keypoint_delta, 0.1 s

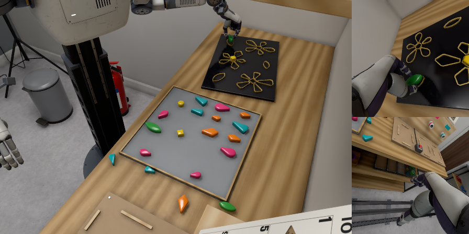R -509 639 476, 0 100 0, 60 0 -80, 96, tips 15 -12 123, 21 106 124, 4 106 125, -13 107 122, -28 104 102. L 263 670 1182, 0 100 0, -100 0 -9, 11, tips 15 -28 124, 15 -63 126, 7 -45 62, -10 -42 56, -22 -41 51. Base. Camera 724, -1 73 69, 100 2 0

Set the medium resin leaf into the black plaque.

R500500500 L500503505513501502491501502t501490498i501510497m500500501r500500500l500500500 B500500500
